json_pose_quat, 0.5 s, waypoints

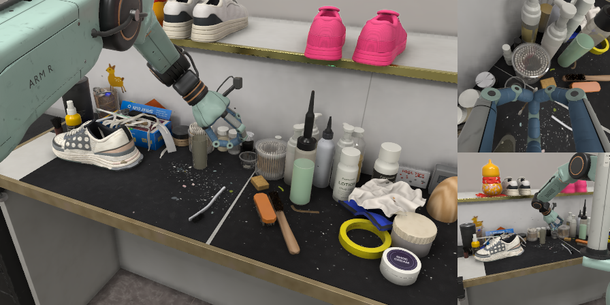R 471 515 96, 62 -26 -74, -57 -80 -20, 0, tips 0 -10 132, 7 4 132, -4 3 133. Camera 164 -267 548, 29 82 -50, 95 -33 1
{"arm": {"position": [0.471, 0.515, 0.096], "rotation": [0.017, 0.878, -0.319, 0.357], "gripper": 0.000, "thumb": [0.000, -0.010, 0.132], "index": [0.007, 0.004, 0.132], "middle": [-0.004, 0.003, 0.133]}}

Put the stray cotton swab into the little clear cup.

{"arm": {"position": [0.495, 0.535, 0.097], "rotation": [0.031, 0.893, -0.107, 0.437], "thumb": [0.000, -0.006, 0.131], "index": [0.004, 0.002, 0.130], "middle": [0.001, 0.000, 0.129]}}
